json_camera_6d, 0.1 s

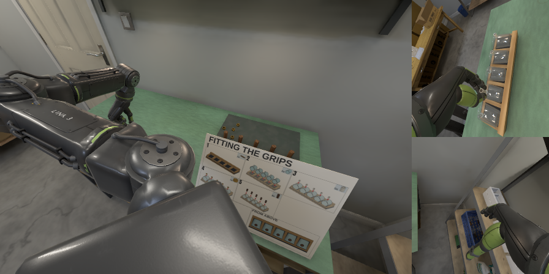R 521 118 40, 0 69 72, 91 -29 28, 96, tips 15 -12 123, 21 106 124, 4 106 125, -13 107 122, -28 104 102. L -338 -51 665, 20 68 71, 93 -37 10, 2, tips 15 -38 124, 25 -57 126, 6 -54 125, -10 -43 56, -22 -42 51. Base. Head 66 46. Camera 616, 0 -69 -72
{"right": {"position": [0.521, 0.118, 0.040], "rotation": [-0.406, -0.658, 0.634, 0.914, -0.291, 0.283], "gripper": 0.096, "thumb": [0.015, -0.012, 0.123], "index": [0.021, 0.106, 0.124], "middle": [0.004, 0.106, 0.125], "ring": [-0.013, 0.107, 0.122], "little": [-0.028, 0.104, 0.102]}, "left": {"position": [-0.338, -0.051, 0.665], "rotation": [-0.325, -0.635, 0.701, 0.925, -0.367, 0.097], "gripper": 0.002, "thumb": [0.015, -0.038, 0.124], "index": [0.025, -0.057, 0.126], "middle": [0.006, -0.054, 0.125], "ring": [-0.010, -0.043, 0.056], "little": [-0.022, -0.042, 0.051]}, "base": [0.000, 0.000, 0.000], "head": [1.152, 0.804]}

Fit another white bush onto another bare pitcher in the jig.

{"right": {"position": [0.520, 0.118, 0.040], "rotation": [-0.406, -0.658, 0.634, 0.914, -0.291, 0.283], "gripper": 0.096, "thumb": [0.015, -0.012, 0.123], "index": [0.021, 0.106, 0.124], "middle": [0.004, 0.106, 0.125], "ring": [-0.013, 0.107, 0.122], "little": [-0.028, 0.104, 0.102]}, "left": {"position": [-0.385, -0.050, 0.666], "rotation": [-0.458, -0.619, 0.638, 0.885, -0.385, 0.262], "gripper": 0.000, "thumb": [0.018, -0.047, 0.122], "index": [0.022, -0.049, 0.123], "middle": [0.006, -0.053, 0.125], "ring": [-0.011, -0.043, 0.056], "little": [-0.021, -0.041, 0.052]}, "base": [0.000, 0.000, 0.000], "head": [1.150, 0.803]}
